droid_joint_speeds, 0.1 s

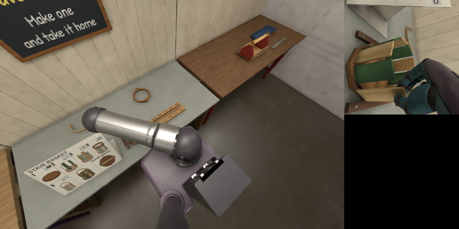R joints -37 90 -22 122 -6 -81 -14, 411 73 131, 46 -20 -87, 54 83 10, 0, tips 14 39 124, 20 54 125, 5 54 126, -10 40 66, -22 39 59. Torso joints 967. Base. Camera -6 116 1033, 37 -29 -88, -61 -79 0

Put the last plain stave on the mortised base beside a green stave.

[-0.03, 0.00, 0.03, -0.08, 0.04, 0.09, 0.00, 1.00, 0.000, 0.000, 0.000, 0.000, 0.000, 0.000, 0.000, 0.000, 0.000, 0.000, 0.000, 0.000, 0.000, 0.000, 0.000, 0.000, 0.000, 0.000, 0.00]
